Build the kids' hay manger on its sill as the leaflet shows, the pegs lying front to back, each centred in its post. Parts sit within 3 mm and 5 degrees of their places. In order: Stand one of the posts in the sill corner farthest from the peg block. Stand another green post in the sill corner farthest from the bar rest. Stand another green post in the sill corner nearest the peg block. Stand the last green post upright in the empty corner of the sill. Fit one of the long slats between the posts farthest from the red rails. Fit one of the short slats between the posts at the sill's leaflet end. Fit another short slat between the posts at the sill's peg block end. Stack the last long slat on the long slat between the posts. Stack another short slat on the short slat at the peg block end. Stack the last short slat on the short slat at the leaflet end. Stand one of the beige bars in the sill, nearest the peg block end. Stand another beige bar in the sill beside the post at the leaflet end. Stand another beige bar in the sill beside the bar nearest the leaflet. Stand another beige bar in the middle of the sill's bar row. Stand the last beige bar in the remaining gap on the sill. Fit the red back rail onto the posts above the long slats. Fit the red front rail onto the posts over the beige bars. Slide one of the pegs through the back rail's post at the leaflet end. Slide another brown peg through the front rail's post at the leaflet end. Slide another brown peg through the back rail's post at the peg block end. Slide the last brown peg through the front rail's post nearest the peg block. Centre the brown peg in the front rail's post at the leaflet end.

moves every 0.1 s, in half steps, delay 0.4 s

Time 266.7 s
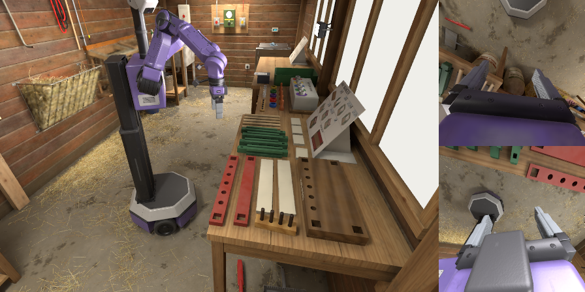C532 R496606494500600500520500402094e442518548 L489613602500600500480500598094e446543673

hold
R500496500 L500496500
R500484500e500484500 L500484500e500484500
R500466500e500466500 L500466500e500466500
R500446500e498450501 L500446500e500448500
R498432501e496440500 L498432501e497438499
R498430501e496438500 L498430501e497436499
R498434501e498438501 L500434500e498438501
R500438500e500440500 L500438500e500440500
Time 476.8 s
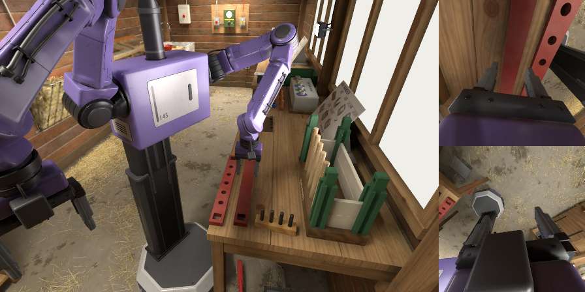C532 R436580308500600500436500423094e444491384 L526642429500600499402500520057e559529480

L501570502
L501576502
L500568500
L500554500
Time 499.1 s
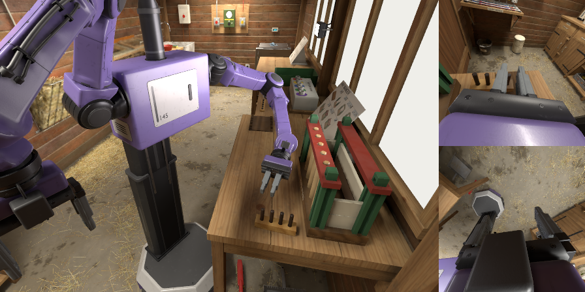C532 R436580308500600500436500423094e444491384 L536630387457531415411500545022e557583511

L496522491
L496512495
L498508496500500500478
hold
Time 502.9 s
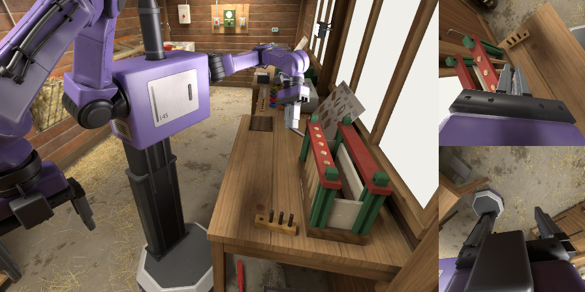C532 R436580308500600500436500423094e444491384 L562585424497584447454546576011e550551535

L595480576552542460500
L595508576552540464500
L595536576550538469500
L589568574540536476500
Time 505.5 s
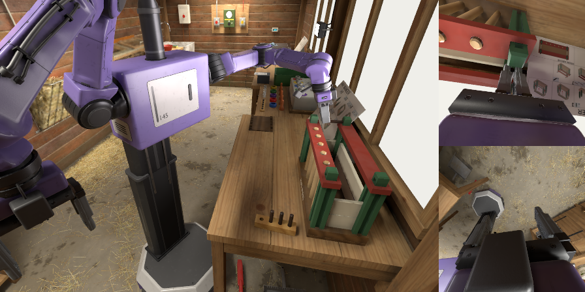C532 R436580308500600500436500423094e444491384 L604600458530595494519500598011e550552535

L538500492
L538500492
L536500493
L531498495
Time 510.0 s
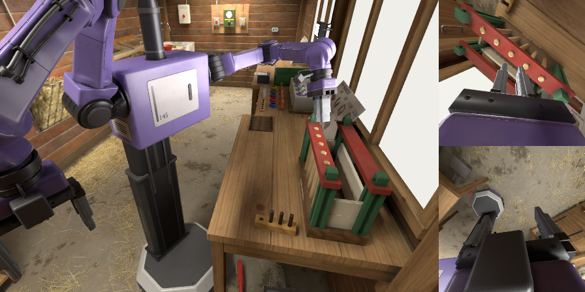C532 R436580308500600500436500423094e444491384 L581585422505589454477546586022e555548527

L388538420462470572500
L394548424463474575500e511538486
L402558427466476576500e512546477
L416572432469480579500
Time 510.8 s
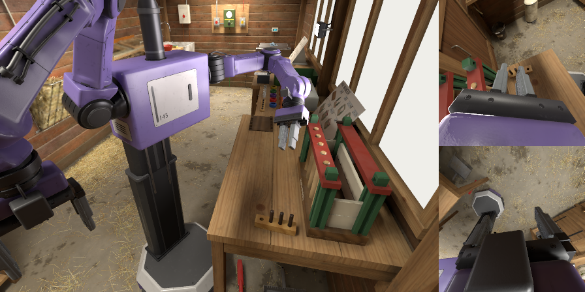C532 R436580308500600500436500423094e444491384 L547596397472554421422535552022e557557524

L508620468481498546500e469646464
L519604479482500530500e463628470
L521586489486500517500e463600475
L517558495491500508500e474564485
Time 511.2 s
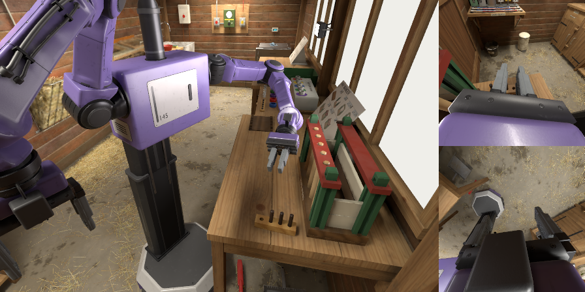C532 R436580308500600500436500423094e444491385 L541612389459531414411508545022e558573517

hold
hold
hold
hold
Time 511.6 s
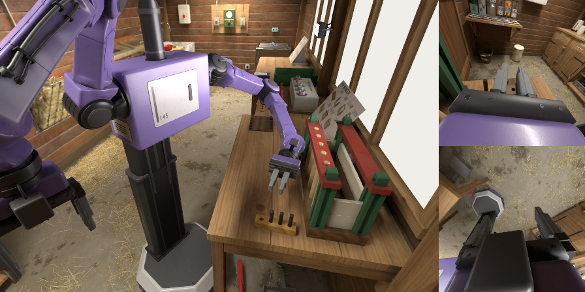C532 R436579308500600500436500423094e444491385 L543626386456518412411500545022e553590513

hold
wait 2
L500502500
hold
hold
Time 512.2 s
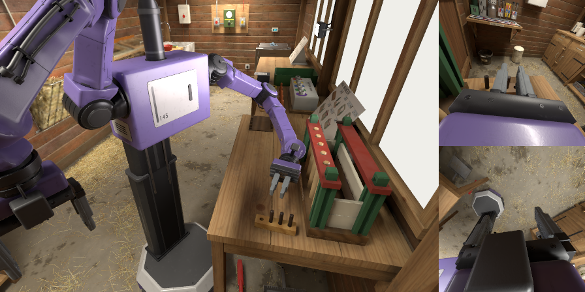C532 R436580308500600500436500423094e444491385 L544628386456517412411500545022e553592512

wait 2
L493518490
L489538479
L483554470
L482560469
L483554472
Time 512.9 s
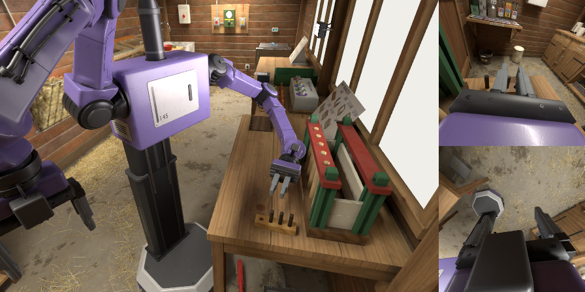C532 R436580308500600500436500423094e444491385 L544629386456517412411500545022e552592512

L488544477
L492528486
L496518491
hold
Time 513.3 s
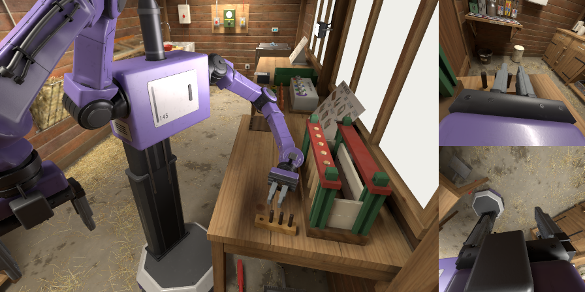C532 R436580308500600500436500423094e444491385 L542636382455517412411500545022e551596508

L499506498500500500478
hold
hold
hold
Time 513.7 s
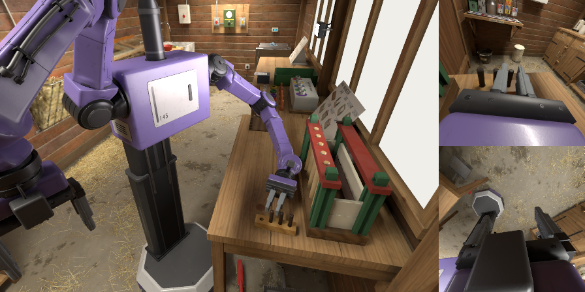C532 R436580308500600500436500423094e444491385 L540641379456517412411500545022e550600504

L500498500
L500492500
L500482500
L500468500
L502458499
L502448499
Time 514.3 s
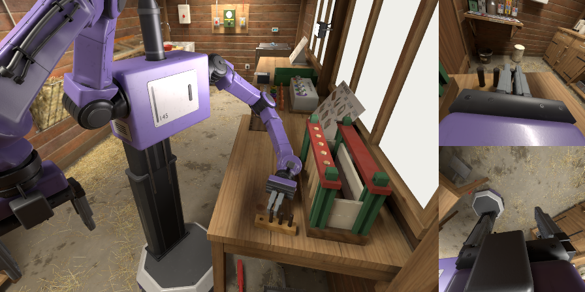C532 R436580308500600500436500423094e444491385 L540641379456517412411500545011e549600504

L502444499
L500454500
L500472500
hold
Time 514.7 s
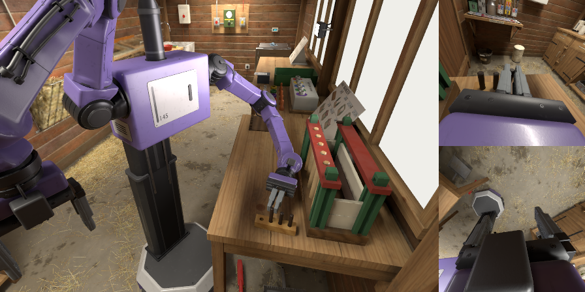C532 R436580308500600500436500423094e444491385 L540637379456517412411500545011e551597505

hold
hold
hold
L496476517504500489500
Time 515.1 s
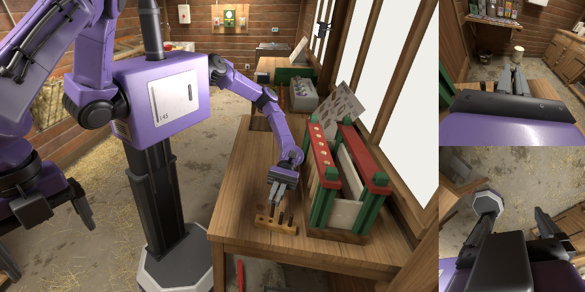C532 R436580308500600500436500423094e444491385 L541630379456517412411500545011e552595506

L494452536508500479500
L493424560512502462500
L495408579517504449500
L505402592521508438500
L516402600525512432500
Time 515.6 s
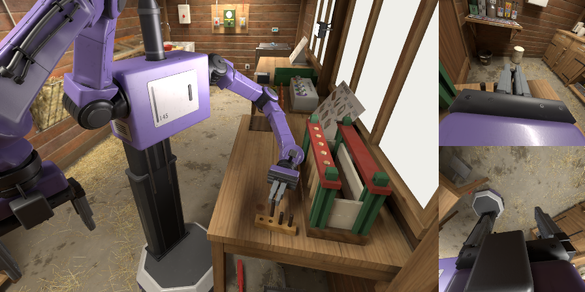C532 R436580308500600500436500423094e444491385 L540630379456518412411501545011e553594507

L526410604528516429500
L534420607531520427500
L541430609534524428500
L548438610537528429500
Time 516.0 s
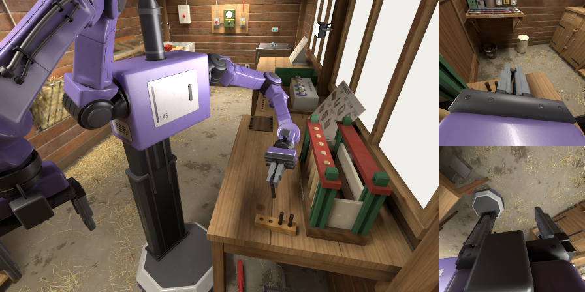C532 R436580308500600500436500423094e444491385 L540617389461534415414518547011e557577517

L554446612539532430500
L559452614542536431500
L562460617545540434500
L563468619547542438500
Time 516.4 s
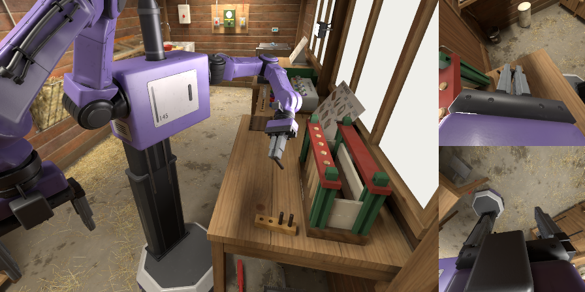C532 R436580308500600500436500423094e444491385 L544604405471559425430540559011e554561530

L565478622549544443500
L566486624551546447500
L567496628555546452500
L567508628555546456500
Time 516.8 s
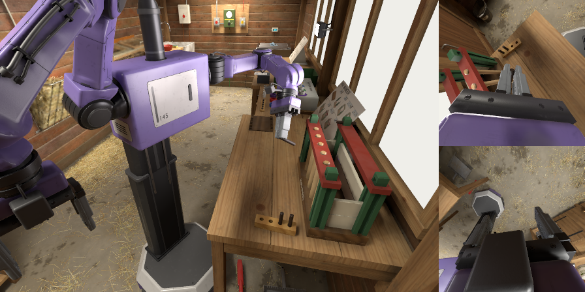C532 R436580308500600500436500423094e444491385 L553596424487583446462547580011e548555538

L562520621552542464500
L554528612546538471500
L541532593539530479500
L531532576530522484500
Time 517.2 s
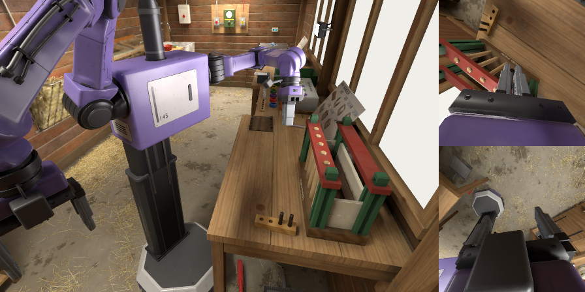C532 R436580308500600500436500423094e444491385 L563594443502595470494530595011e545555541

L520524550
L512514527511506495500
L505506511
hold
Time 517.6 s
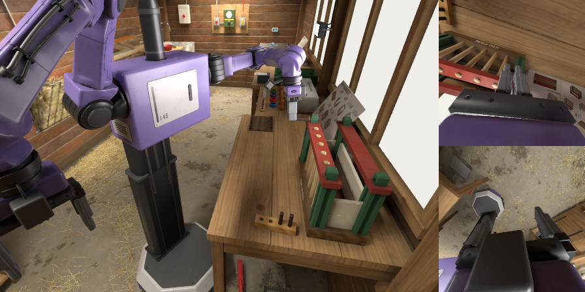C532 R436580308500600500436500423094e444491385 L571598459514599491516507598011e541556545

hold
hold
L500502500
L500504500
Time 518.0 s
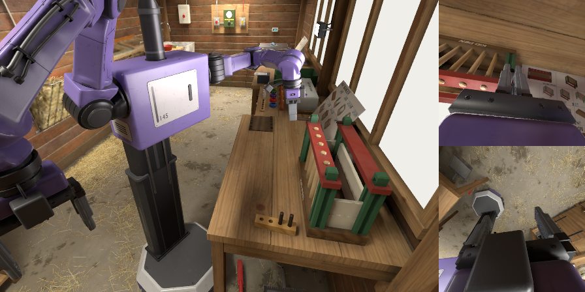C532 R436580308500600500436500423094e444491385 L573600464517599496520500598011e540556546

L502504499
L504502498
L508500499
L510500498
L514500496
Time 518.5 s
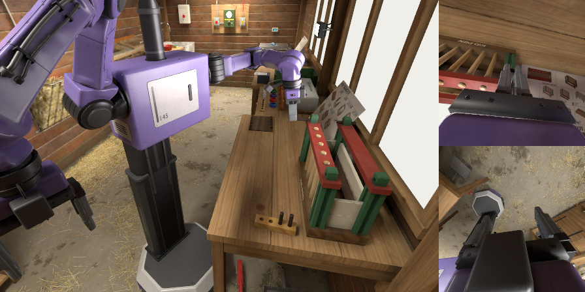C532 R436580308500600500436500423094e444491385 L573601464517599497520500598011e540556546

L516500497
L522500495502502499500
L530500493
L536502493
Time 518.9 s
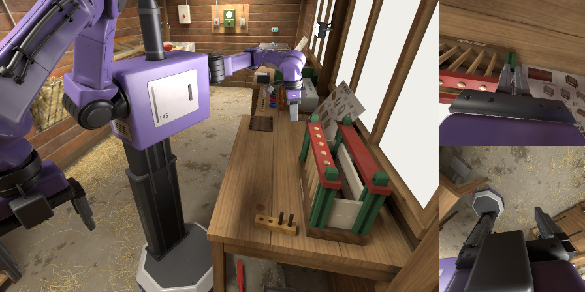C532 R436580308500600500436500423094e444491385 L574601464517599497520500598011e540556545

L540502491500500500500
L538500492
L536500493
L528500494
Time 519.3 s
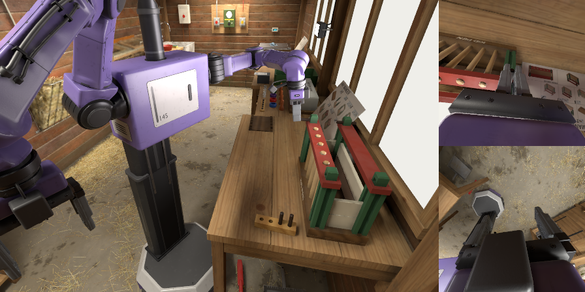C532 R436580308500600500436500423094e444491385 L578601463517599497520499598011e542556544

L522500495499500498500
hold
hold
hold
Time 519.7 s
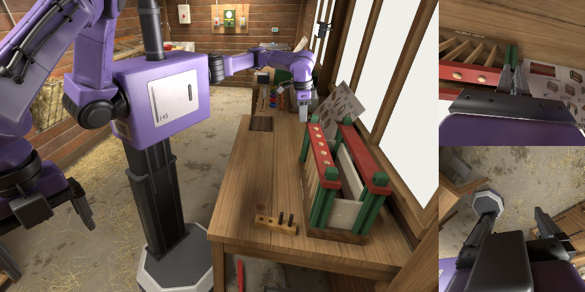C532 R436580308500600500436500423094e444491385 L584601462517599497520500598011e545556541

hold
hold
hold
L503500501
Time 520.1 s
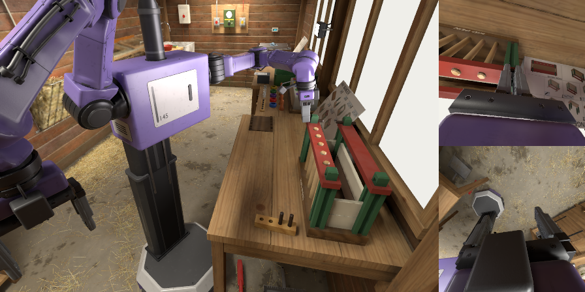C532 R436580308500600500436500423094e444491385 L586601461517598497520500598011e545555541

L504500500
hold
L502500499500500500515
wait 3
L500498500
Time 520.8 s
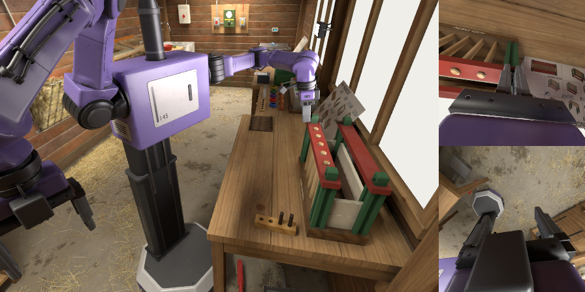C532 R436580308500600500436500423094e444491385 L586601461517598497520500598011e545555541

L500492500
L498484501
L498472501
L496460500
L492434501
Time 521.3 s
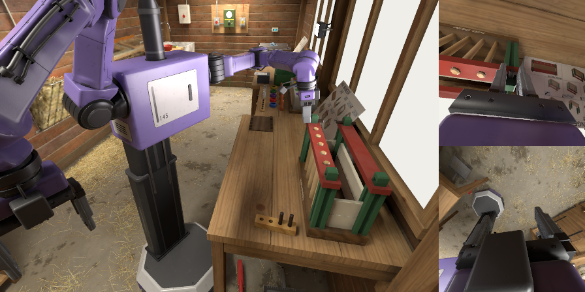C532 R436580308500600500436500423094e444491385 L586601461517598497520500598026e545555541

L485416496498498501500
L473432464490486502500
L461464426477472503496
L452500392466460506500
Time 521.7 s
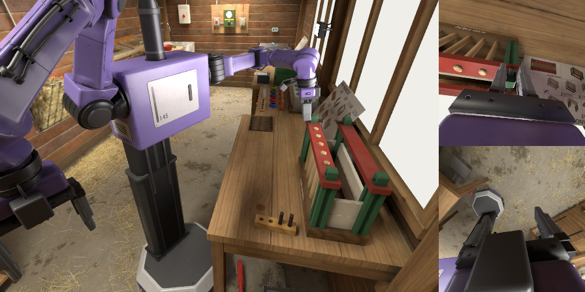C532 R436580308500600500436500423094e444491385 L586597461518598497520500598026e546555540

L450518376458450508500
L450528376453446512500
L449534380448442516500
L452536386445442520500
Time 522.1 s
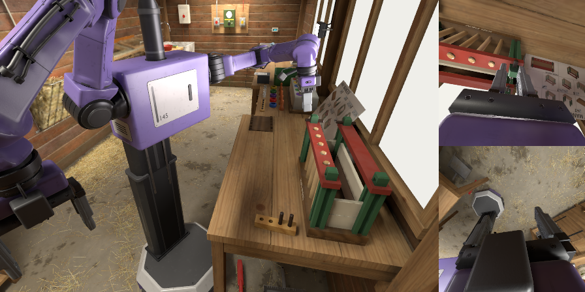C532 R436579308500600500436500423094e444491385 L583587458517598494515504599021e547553538

L454538391445442524500
L456540395445442529500
Re500500500 L460542400445444533500e510524487
L460544404444446536500
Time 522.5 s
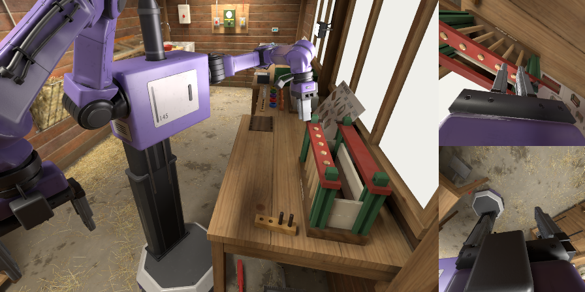C532 R436580308500600500436500423094e444491385 L576591439517596477488526596022e551553533

L462544408445448539500
L461546412444450542500
L461548417446452546500
L460550419446454550500
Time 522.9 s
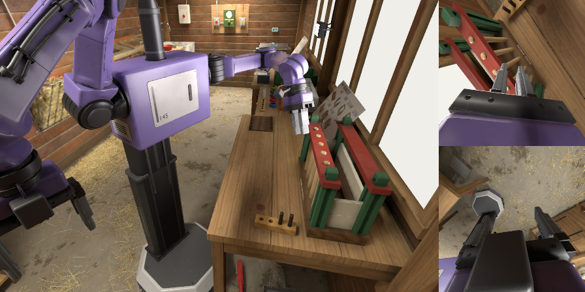C532 R436580308500600500436500423094e444491385 L568597421515587453452548574022e554556530

L462552423446456552500
L461556426445460555500
L460558428446464556500e504568474
L457562432448470560500e498584470
